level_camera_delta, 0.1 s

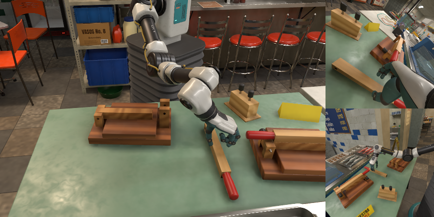R 189 578 645, -1 100 0, 100 1 8, 43, tips 15 18 124, 24 76 125, 7 76 125, -10 40 66, -22 39 59. Base. Camera 1479, 0 57 82, 100 0 0

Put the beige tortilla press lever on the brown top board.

R499500499500500500499t500500500i500500500m500501500l501500500 B500500500
